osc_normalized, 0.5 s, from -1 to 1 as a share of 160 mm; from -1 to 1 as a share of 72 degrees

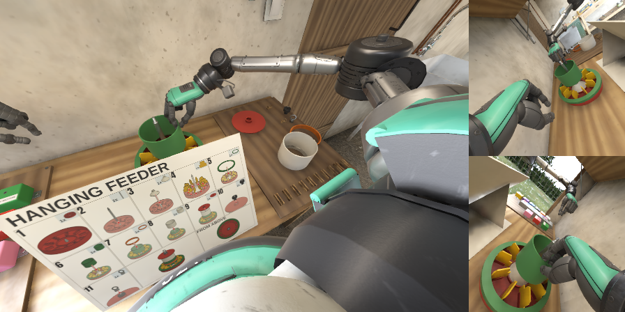R 505 -96 172, 6 32 -94, 11 94 33, 0, tips 15 39 124, 24 52 125, 3 51 125, -10 43 56, -22 42 51. L 558 231 239, 6 -34 -94, -16 93 -34, 5, tips 15 -33 125, 16 -61 126, 6 -44 75, -10 -40 66, -22 -39 60. Base. Head -31 50. Camera 89 -40 517, 50 -33 -80, -52 -85 3

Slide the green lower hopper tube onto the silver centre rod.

[0.000, -0.003, -0.039, 0.000, 0.000, 0.000, 1.00, -0.007, -0.001, 0.006, 0.000, 0.000, 0.000, 0.000, 0.000, 0.000, 0.000, 0.000, 0.000, 0.000, 0.000, 0.000, 0.000, 0.000, 0.000, 0.000, 0.000, 0.000, 0.91, 0.000, 0.000, 0.000, 0.000, 0.000, 0.000, 0.000, 0.000, 0.000, 0.000, 0.000, 0.000, 0.000, 0.000, 0.000, 0.000, 0.000, 0.000, 0.000, 0.000]
